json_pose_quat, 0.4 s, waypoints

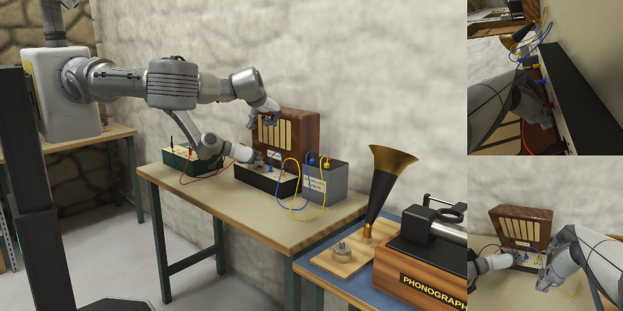R 573 -359 301, 5 50 -86, 100 -9 1, 20, tips 16 25 122, 17 76 123, 7 47 80, -11 44 71. L 714 -170 87, 86 15 -49, -20 98 -6, 2, tips 17 -37 122, 19 -62 123, 7 -49 68, -11 -47 60. Base. Camera -186 -1340 610, 52 79 -31, 82 -56 -5
{"right": {"position": [0.573, -0.359, 0.301], "rotation": [0.173, -0.713, -0.651, -0.195], "gripper": 0.020, "thumb": [0.016, 0.025, 0.122], "index": [0.017, 0.076, 0.123], "middle": [0.007, 0.047, 0.080], "ring": [-0.011, 0.044, 0.071]}, "left": {"position": [0.714, -0.170, 0.087], "rotation": [0.507, -0.103, 0.856, 0.026], "gripper": 0.002, "thumb": [0.017, -0.037, 0.122], "index": [0.019, -0.062, 0.123], "middle": [0.007, -0.049, 0.068], "ring": [-0.011, -0.047, 0.060]}, "base": [0.000, 0.000, 0.000]}

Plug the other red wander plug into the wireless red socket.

{"left": {"position": [0.698, -0.173, 0.093], "rotation": [0.508, -0.104, 0.855, 0.026], "gripper": 0.008, "thumb": [0.016, -0.032, 0.122], "index": [0.018, -0.068, 0.123], "middle": [0.007, -0.048, 0.070], "ring": [-0.011, -0.046, 0.062]}}
